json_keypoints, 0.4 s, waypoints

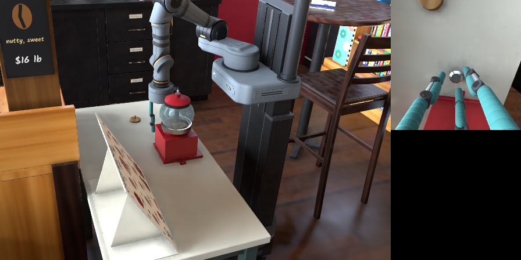R 379 -39 34, 0 0 -100, -63 -78 0, 46. Camera 845 1410 920, -34 -79 -50, -93 36 6
{"arm": {"points": [379.8, -39.0, 154.1, 400.2, -13.5, 34.0, 358.5, -65.1, 34.3]}}

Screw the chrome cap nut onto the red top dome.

{"arm": {"points": [378.8, -38.8, 135.1, 399.4, -13.2, 15.0, 357.6, -64.8, 15.2]}}
